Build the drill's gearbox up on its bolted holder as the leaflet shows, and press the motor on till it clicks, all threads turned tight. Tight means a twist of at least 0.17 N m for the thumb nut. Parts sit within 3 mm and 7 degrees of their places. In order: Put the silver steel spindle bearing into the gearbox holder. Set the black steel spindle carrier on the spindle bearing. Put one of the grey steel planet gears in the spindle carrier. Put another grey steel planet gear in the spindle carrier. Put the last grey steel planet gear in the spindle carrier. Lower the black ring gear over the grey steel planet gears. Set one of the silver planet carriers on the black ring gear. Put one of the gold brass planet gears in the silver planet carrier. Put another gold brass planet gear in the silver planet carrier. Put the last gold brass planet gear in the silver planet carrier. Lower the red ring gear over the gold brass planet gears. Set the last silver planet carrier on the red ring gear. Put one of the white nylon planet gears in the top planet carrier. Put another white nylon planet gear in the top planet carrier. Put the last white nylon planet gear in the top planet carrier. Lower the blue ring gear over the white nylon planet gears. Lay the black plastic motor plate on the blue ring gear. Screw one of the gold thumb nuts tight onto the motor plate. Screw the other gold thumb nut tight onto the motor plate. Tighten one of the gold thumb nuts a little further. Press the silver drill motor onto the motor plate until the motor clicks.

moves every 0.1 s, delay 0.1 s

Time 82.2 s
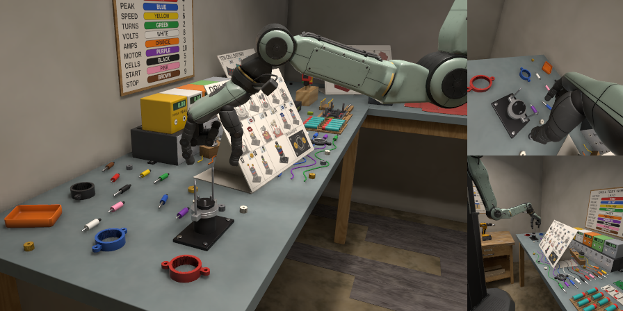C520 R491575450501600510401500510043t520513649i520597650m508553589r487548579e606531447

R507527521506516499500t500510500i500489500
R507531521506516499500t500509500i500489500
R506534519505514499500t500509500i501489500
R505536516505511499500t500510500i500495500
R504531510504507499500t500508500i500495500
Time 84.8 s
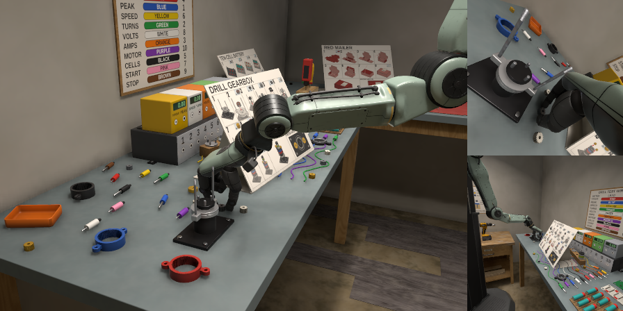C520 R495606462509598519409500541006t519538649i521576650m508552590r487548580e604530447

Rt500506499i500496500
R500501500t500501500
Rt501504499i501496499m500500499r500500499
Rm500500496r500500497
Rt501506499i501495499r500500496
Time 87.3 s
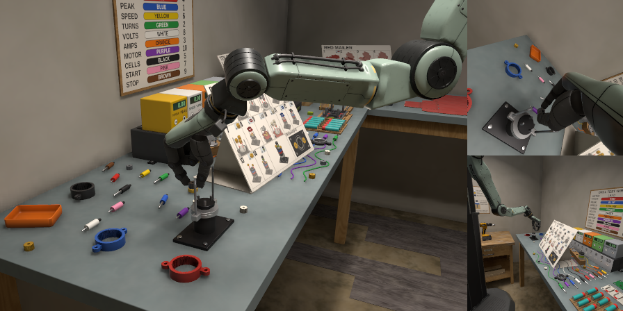C520 R482582440508598519409499541002t519542648i521574651m508553583r487549574e591525439

R505500495
hold
hold
R500506500
R500512500
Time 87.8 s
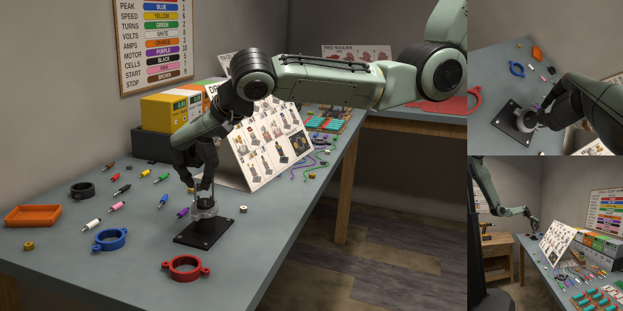C520 R484582438508598519409500541002t519542648i521574651m508553583r487549574e592525438

R500511501499499500500
R500507500
R500506500500500500500
R500506500
hold
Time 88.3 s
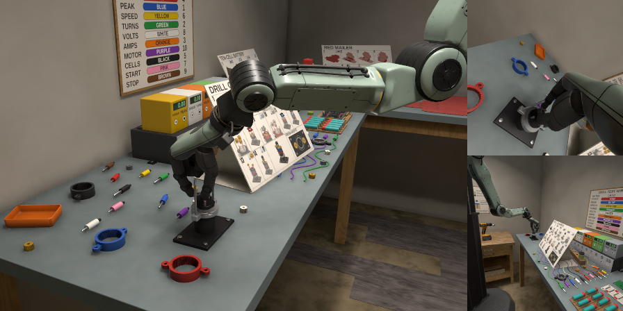C520 R484588438509598519409500541002t519542648i521574651m508553583r487549574e592525439

hold
R500500500
hold
Rt500503500i500496499
Rt500501500i500499500
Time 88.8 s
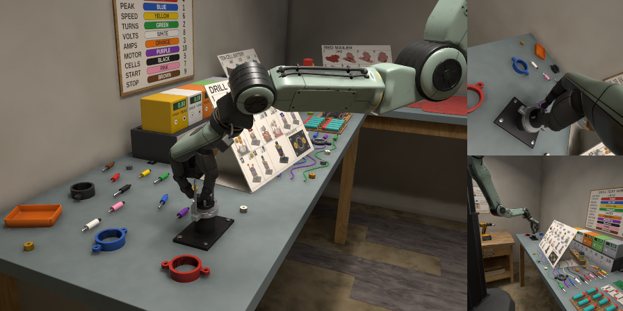C520 R484588438509598519409500541002t519542648i521574651m508553583r487549574e592525439

Rt500499500i500501500
hold
Ri500501500
Rt500499500i500501500
Rt500497500i499504500
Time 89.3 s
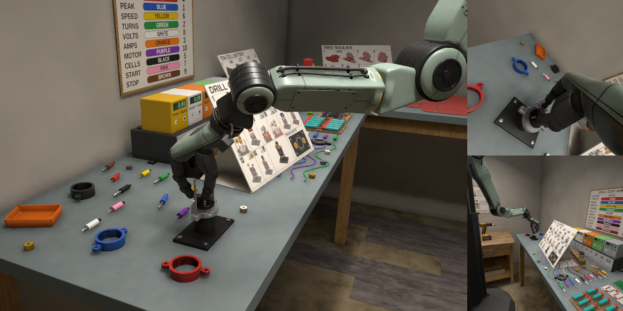C520 R484588438509598519409500541004t519540649i521575651m508553583r487549574e592525439

hold
Rt500497500i499502500m500500501r500500501
Ri500499500m500500503r500499503
R500499500
R500492500
R501484501m500500501
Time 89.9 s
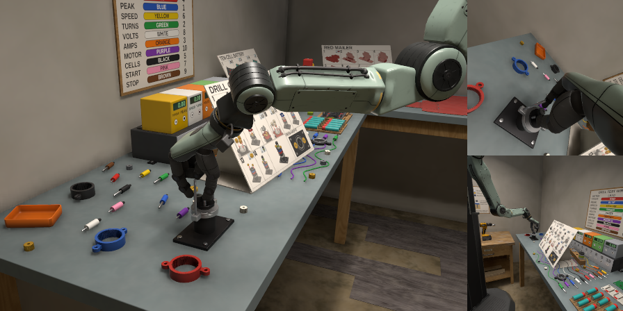C520 R484588438509598519409500541008t519537649i521577651m508552585r487549576e592525439

R504476503500501500500
R509470507m500500502r500500502
R518468514501502499500m500500503
R528470521502504498500r500500502
R535477527503505498500m500500502
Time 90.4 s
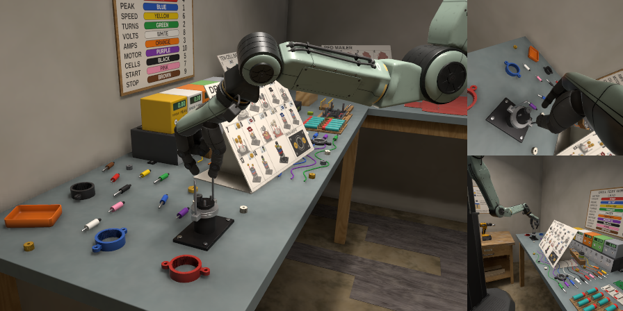C520 R489573443509598519410500543009t519537649i521577651m508552588r487548578e598528441

R538485532503506498500r500500501
R539492534503506497500
R540497535503506497500
R539501536503507497500
R538503536504507497500
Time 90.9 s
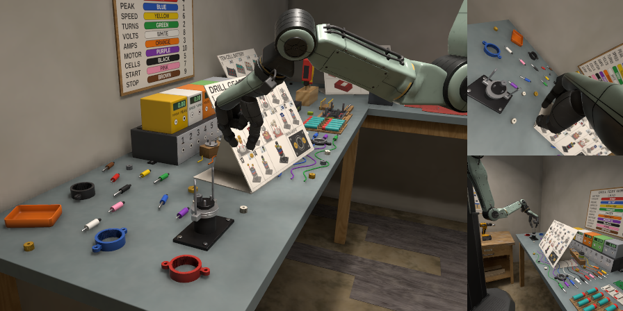C520 R511566461514596522415500553008t519537649i521577651m508552589r487548579e615533446

R538505537504506497500
R537507538503506498500
R536508539503506498500
R535510539503506497500
R534512538503506497500
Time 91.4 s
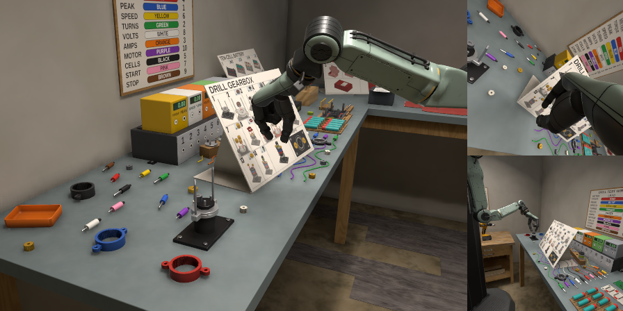C520 R531570482521595525422500562008t519537649i521577651m508552589r487548579e631534448

R532512539503506498500
R531513540503506498500
R531515540503506497500
R530516540504505497500
R528517541504505498500
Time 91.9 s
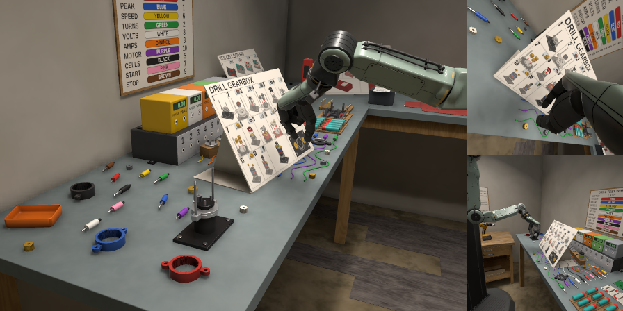C520 R548576502527593526429501570008t519537649i521577651m508552589r487548579e638534447

R528519541503506498500
R527520541503506497500
R526521541503505497500
R524522540503505498500
R521524536503505498500
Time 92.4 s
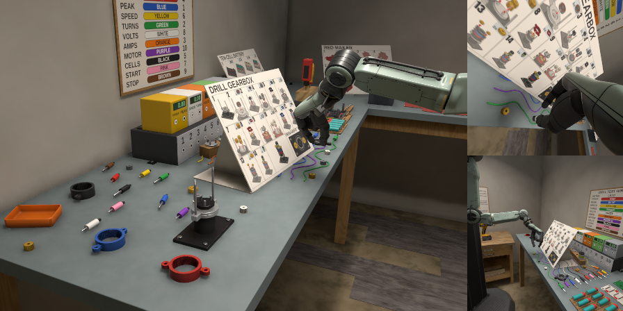C520 R564588528535590526437501578008t519537649i521577651m508552589r487548579e638534445

R517525531503504498500
R511522522502502499500
R506518512
R503510505501500500500
hold
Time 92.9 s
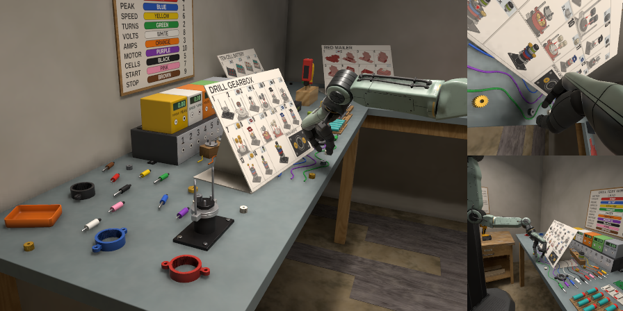C520 R571599540538589527441501581008t519537649i521577651m508552589r487548579e635534446

hold
hold
R500506499t500499500
R500511499501501500500t500496500i499503500
R500512499
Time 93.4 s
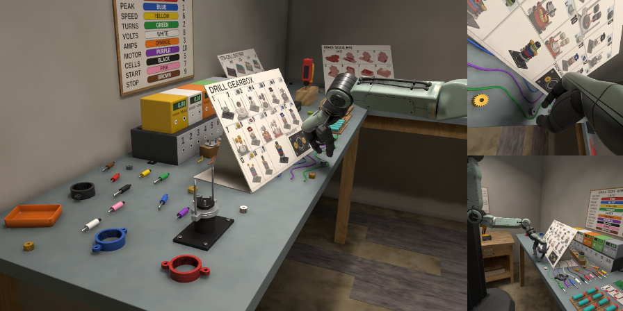C520 R572601540538588527442500581009t519536649i521577651m508552589r487548579e635534447

R500511500
R500511500
R500509500
R500505500
hold
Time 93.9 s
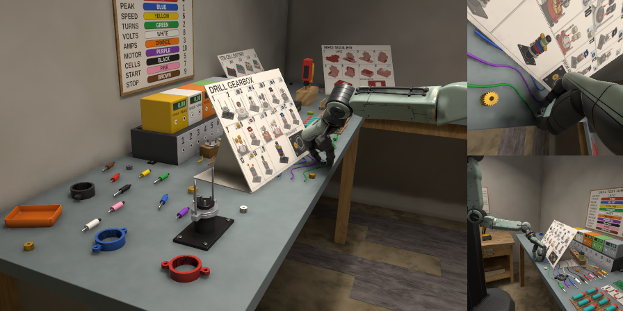C520 R572606540538588528442499581013t519533649i520579650m508552589r487548579e634534447

Ri500501500
Ri500502499
Rt500503500i500497500
Rt501506500i501495500
Ri501496500
Rt500505500i501494500
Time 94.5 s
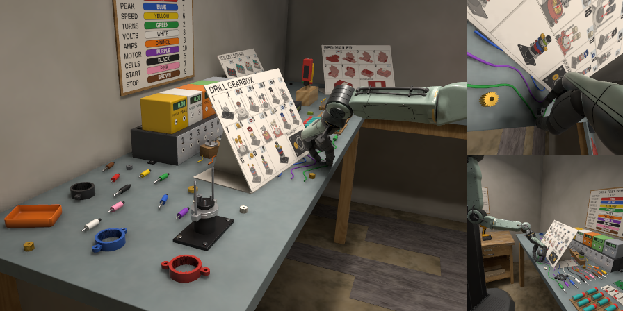C520 R571606540538588528442499581011t519535649i520578651m508552589r487548579e634534447

Rt500504500i501493500
Rt500504500
Rt500505500i501491499
Rt500505500i501490499
Rt500501499i501494498
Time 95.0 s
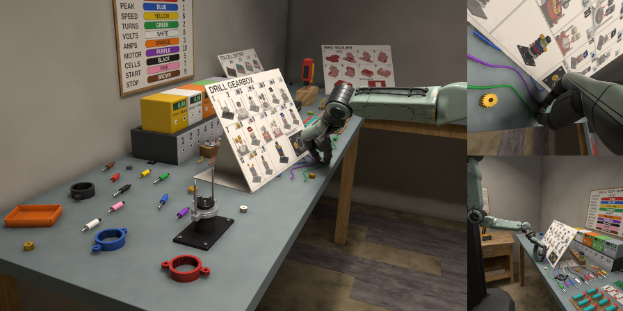C520 R571606540538588528442499581003t520541649i521574651m508552589r487548579e634534447

Rt500503498i501492497m500500498r500500498
Rm500500496r500500497
Rt500506499i501492498r500500496
R502502499m500500496r500500497
R502498499
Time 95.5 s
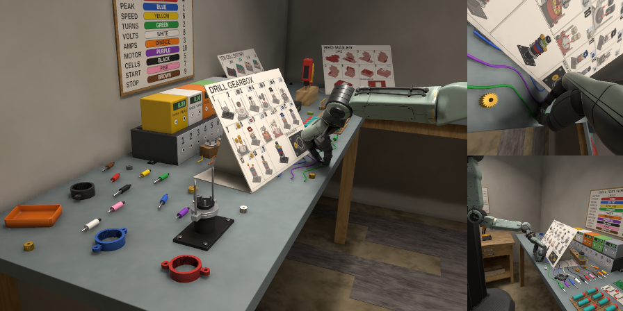C520 R571606540538588528442499581002t519541648i521572651m508553586r487548577e634534447

R501493499t501505499m500500497r500501498
R500489500
R500486500
R499479499
R499471498
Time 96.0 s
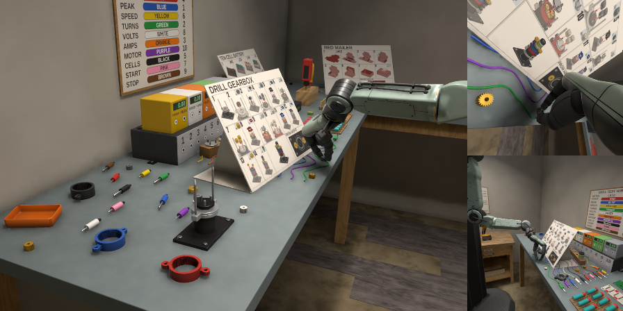C520 R571602540538588528442500581002t520541649i521571651m508553583r487549574e635534446

R498462497
R496455495
R494451493
R492452491
R490460488
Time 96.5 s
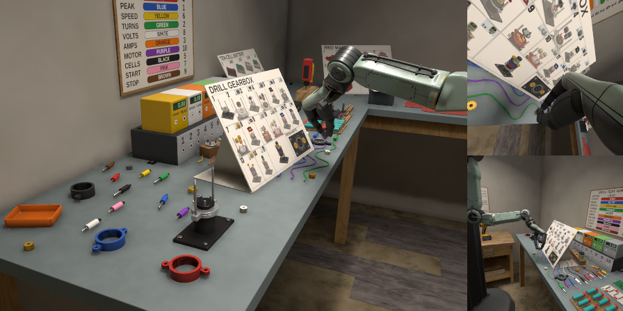C520 R570580538538588528442499581002t520541649i521571651m508553582r487549574e636534446

R487469485
R482480479
R476489472
R470496466
R467499461
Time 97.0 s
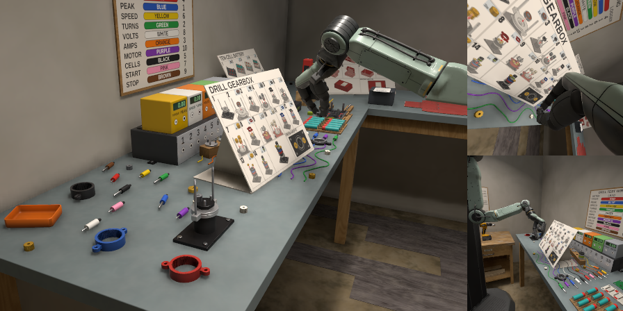C520 R559564525538588528442499581002t520541649i521571651m508553582r487549574e632534449

R466500460
R466501460
R466501460
R466501459
R466501460
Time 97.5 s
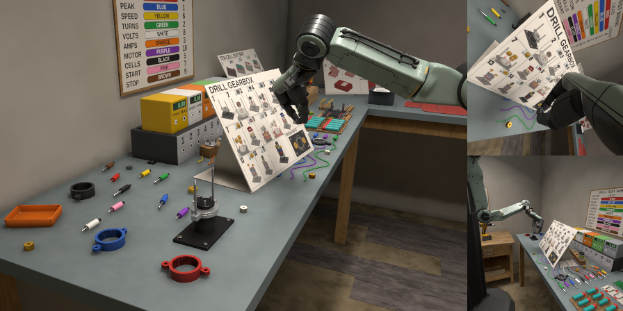C520 R541564502538588528442499581002t520541649i521571651m508553582r487549574e621534450

R466500460
R466500460
R466500459
R467500459
R467500460
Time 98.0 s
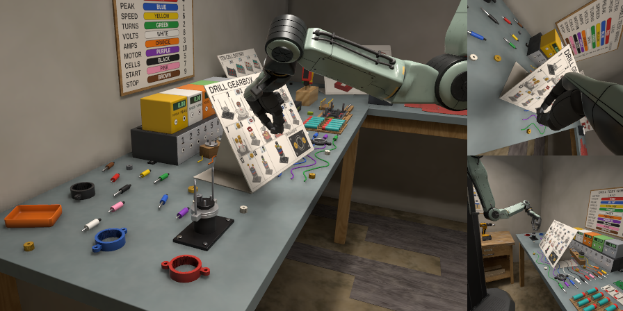C520 R522565479539588528442499581002t520541649i521571651m508553582r487549574e603530445

R467500460
R466500460
R467500460
R468500461
R468499462
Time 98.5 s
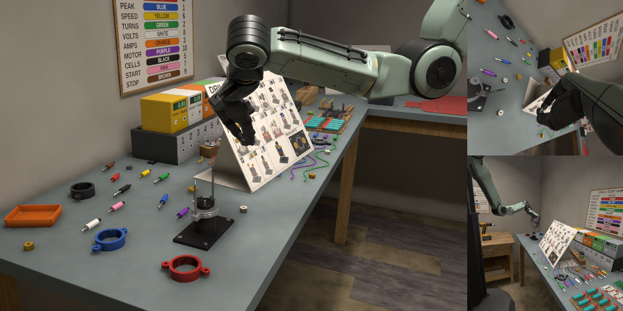C520 R506565459539588528442499582002t520541649i521571651m508553582r487549574e588523438

R470499464
R475500470
R482503478
R489510486
R494518492
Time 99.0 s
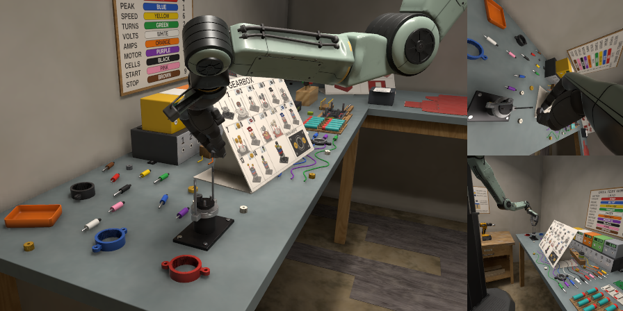C520 R491565441539588528442500582002t520541649i521571651m508553582r487549574e572512428

R497529496
R498535499
R500531500
R500521500
R500511499
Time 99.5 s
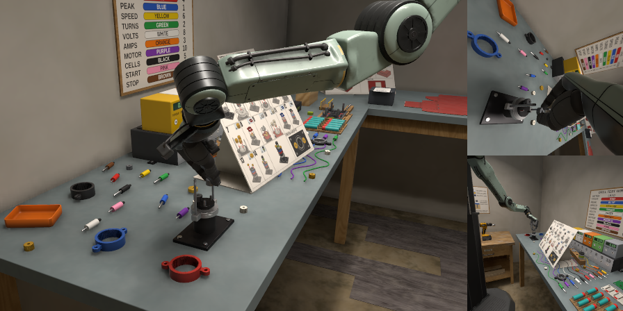C520 R489581439539588528442500582002t520541649i521571651m508553582r487549574e567507426

R501503500
hold
hold
R500505501
R501509502499500500500
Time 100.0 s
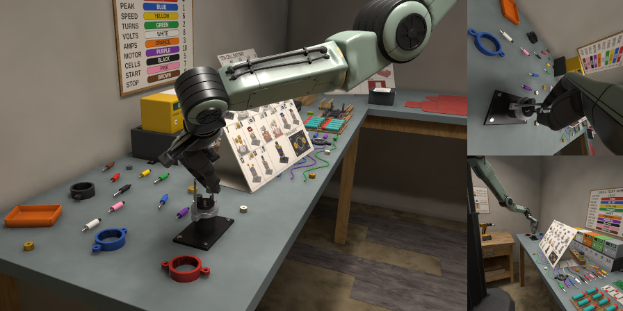C520 R489584439538588528442500581002t520541649i521571651m508553582r487549574e567507426

R501508502
R500506501
R500505500
R500504500
R500502500
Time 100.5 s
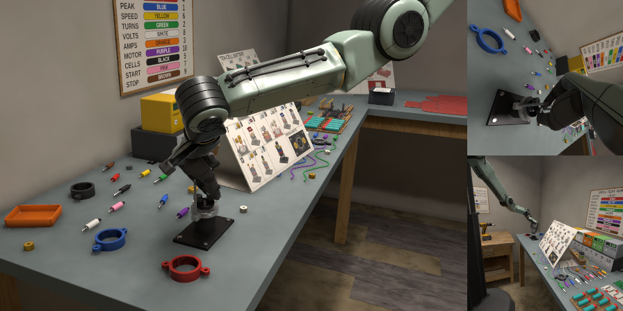C520 R490588439539588527442501581002t520541649i521571651m508553582r487549574e565506426

hold
hold
Rt500503499i500497499
Rt500499500i500499500
Ri500501500
hold
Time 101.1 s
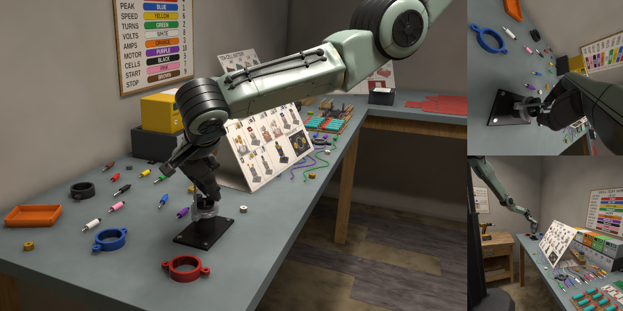C520 R490588439538588527442500581003t520540649i521572651m508553582r487549574e565506426

Rt500499500i500501500
Ri500502500
Rt500495500i499505500
Rt500496499i499505499m500500503r500500503
Rt500498499i500503499r500498505
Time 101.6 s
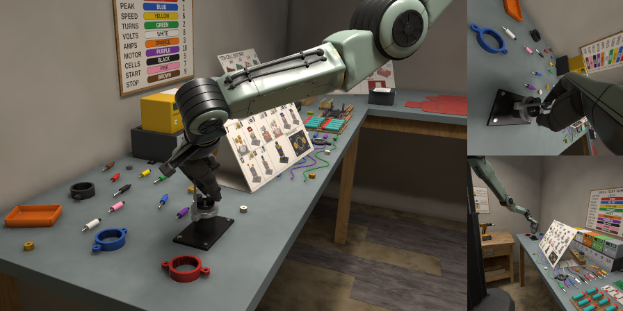C520 R490588439538588527442500581006t520538649i521574651m508553582r487549574e565506426

Rr500498505
Rm500500503r500500505
Rr500501505
R501497500i500499500m500500503
R501490500m499500502
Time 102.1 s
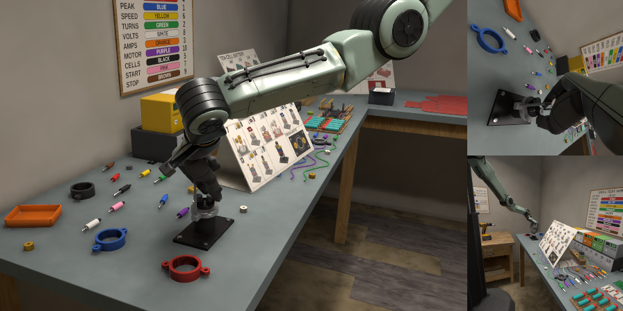C520 R490588439538588527442500581010t520536648i521577650m508552587r487548581e566506426

R500480501r500500499
R500472501m500500501r500500498
R500467500m500500501
R501465501
R501468502r500500499
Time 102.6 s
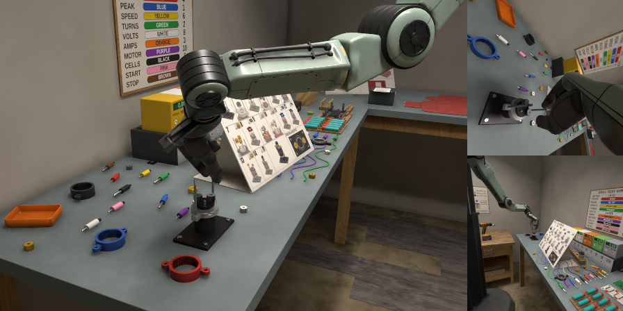C520 R490576439538589527442500581009t520536648i521576650m508552589r487549581e570510428

R501475503
R504484509501501499500
R510493519500502500500
R516498530499504500500
R520499539499505501500
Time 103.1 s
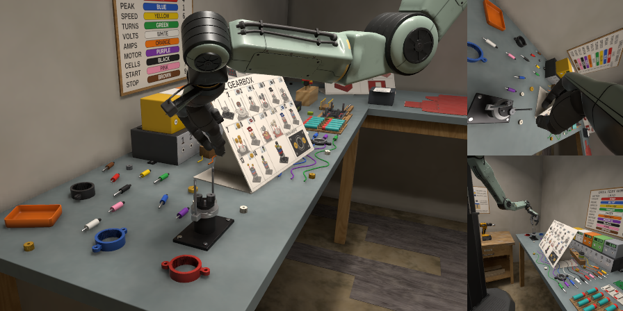C520 R493564445538589525444500583009t520536648i521576650m508552590r487549580e575515432

R523500544500505501500
R524500546500505501500
R524500546500505501500
R524500546500505501500
R524500546500505501500
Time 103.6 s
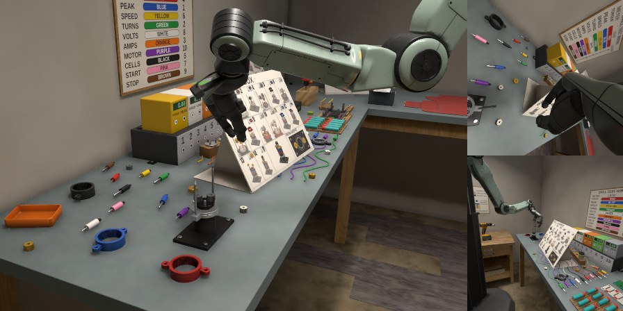C520 R504564468538590521451501587009t520536648i521576650m508552590r487549580e585522442

R525499546500506501500
R525499547500506501500
R524499546500505502500
R524499546500505502500
R524498545500505501500
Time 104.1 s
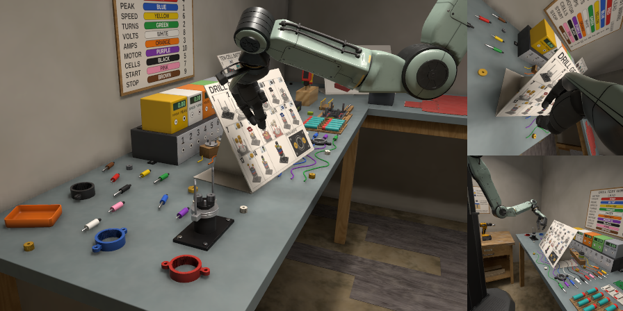C520 R517564493537592515460501592009t520536648i521576650m508552590r487549580e596527451

R521499540500505501500
R517502533501504501500
R513506525501503500500
R509510516
R505510508501501500500
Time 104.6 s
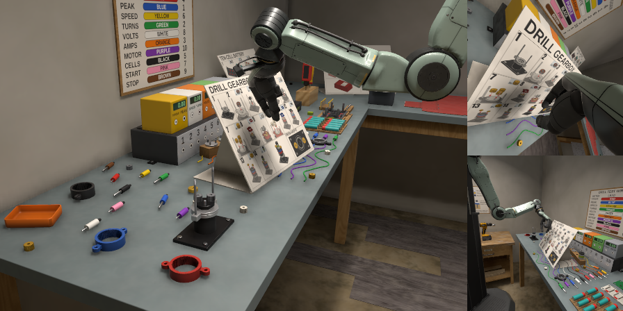C520 R528565514536593511468501595009t520536648i521576650m508552590r487549580e601529457

R501505503
R500501501
hold
hold
B500500503
B500500510
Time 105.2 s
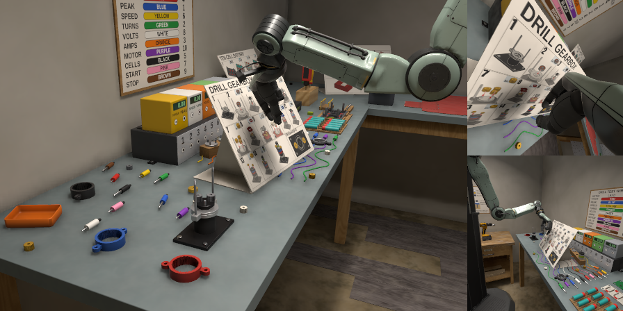C520 R529567516536593511469500595009t520536648i521576650m508552590r487549580e602529457

B500500521
R499500499 B500500531
B500500540
B500500548
R500500499500499500500 B500500554
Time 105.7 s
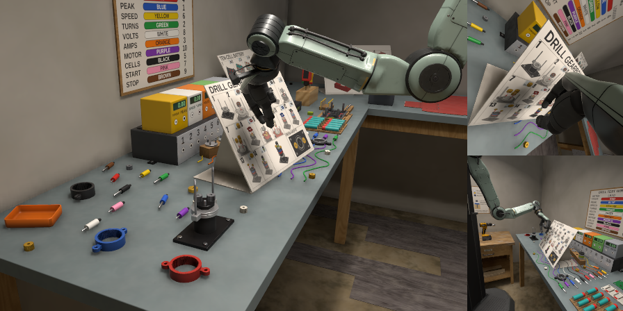C520 R521567505535593515461500592009t520536648i521576650m508552590r487549580e600529454

B501500558
B501500560
B501500562
B501500560
B501500556
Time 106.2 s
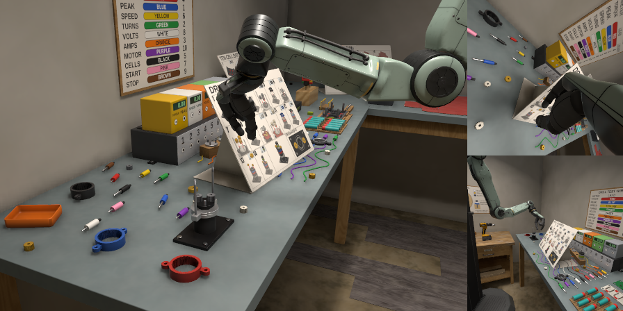C520 R506567473530593523438500579009t520536648i521576650m508552590r487549580e595529442

B501500551
B501500545
B501500537
B501500526
R500500501 B501500516
